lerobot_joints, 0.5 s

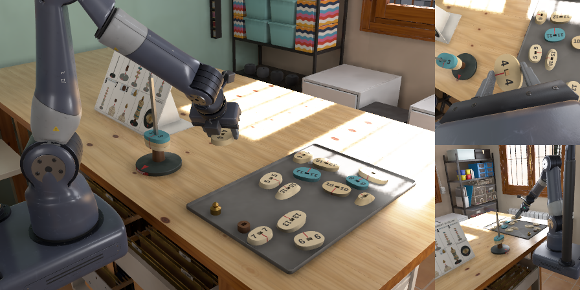R joints 31 17 110 52 47 -101, 458 -87 182, 53 36 -77, 57 -82 1, 56. Torso joints 589. Base. Camera -228 -888 647, 58 69 -43, 76 -65 -3
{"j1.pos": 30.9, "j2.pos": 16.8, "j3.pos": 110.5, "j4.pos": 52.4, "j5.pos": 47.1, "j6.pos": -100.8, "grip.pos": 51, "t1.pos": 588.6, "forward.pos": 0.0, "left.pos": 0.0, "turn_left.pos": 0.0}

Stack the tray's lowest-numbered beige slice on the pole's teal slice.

{"j1.pos": 18.4, "j2.pos": 10.4, "j3.pos": 98.3, "j4.pos": 42.2, "j5.pos": 72.8, "j6.pos": -99.0, "grip.pos": 46, "t1.pos": 588.6, "forward.pos": 0.0, "left.pos": -0.1, "turn_left.pos": 0.0}
